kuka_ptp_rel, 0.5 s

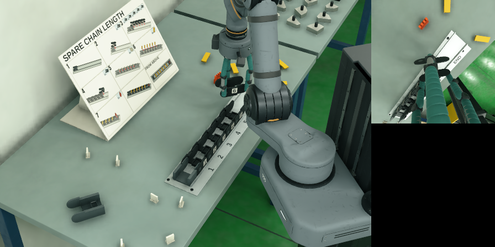R joints 70 24 21 117 -13 48 -50, 89 -468 82, 0 -1 -100, -83 -55 0, 75. Torso joints 716. Base. Camera 639 940 1272, -20 -72 -67, -96 27 0

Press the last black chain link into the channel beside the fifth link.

PTP_REL {A1 7.17, A2 -5.44, A3 -3.44, A4 7.45, A5 0.93, A6 -4.65, A7 -37.55}
GRIP(66.1)
